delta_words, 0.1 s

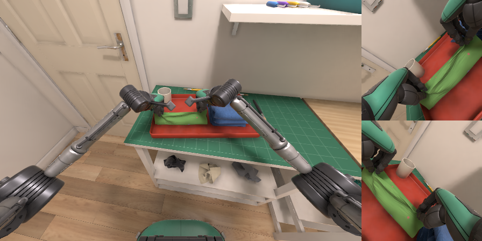R 88 371 416, 0 99 17, -26 -16 95, 0, tips 14 40 123, 20 48 125, 5 48 125, -13 47 121, -28 49 109. L -95 387 409, 0 99 16, -22 15 -96, 0, tips 13 -40 125, 22 -50 126, 1 -50 127, -13 -47 122, -28 -49 109. Base. Head 0 36. Camera 457, 0 73 68, 100 0 0

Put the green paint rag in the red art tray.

R down 9 away 10 tipnear 6t505527487i499484493m500493496r500501500l500500500 L down 5 away 7 tipnear 6t507467484i497520491m503511494r500500500l500500500 B500500500
